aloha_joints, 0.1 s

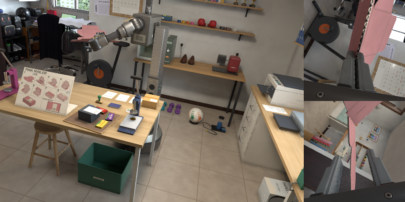R joints 74 70 -115 92 25 32 -55, 571 -359 369, 56 81 -16, -46 47 75, 40. L joints 53 34 -73 115 -11 -38 -22, 584 13 388, 67 -67 -32, 23 -23 95, 2. Torso joints 908. Base. Camera -710 2241 914, 23 -88 -42, -94 -31 13
[0.933, 0.589, -1.278, 2.000, -0.183, -0.663, -0.389, 0.02, 1.294, 1.224, -2.016, 1.610, 0.428, 0.565, -0.952, 0.37, 0.908, 0.000, 0.000, 0.000]

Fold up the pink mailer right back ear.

[0.930, 0.592, -1.277, 2.000, -0.175, -0.658, -0.396, 0.00, 1.295, 1.223, -2.016, 1.612, 0.427, 0.563, -0.953, 0.37, 0.908, 0.000, 0.000, -0.088]
